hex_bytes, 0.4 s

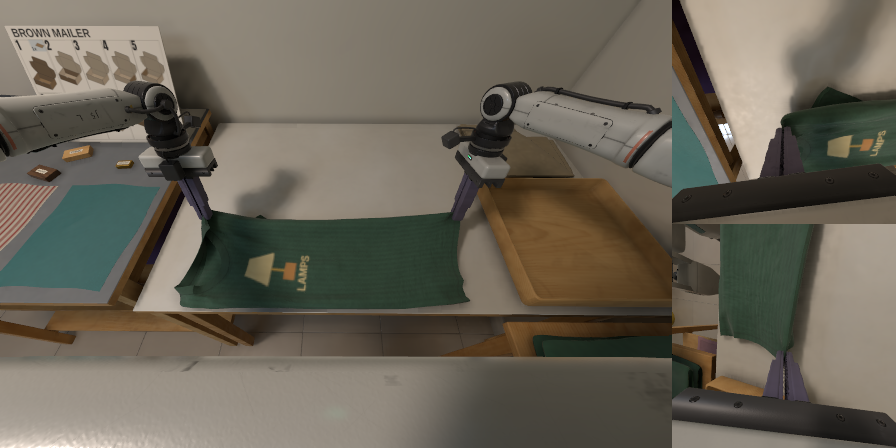R 303 493 363, 0 97 -25, 0 25 97, 4. L -326 491 362, 0 97 -23, 100 0 1, 2. Base. Head 0 56. Camera 1357, 0 83 56, 100 0 0

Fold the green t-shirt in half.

7FD8CB844800800800FFF8CA7FF8478197F97FBFFF800800800800800
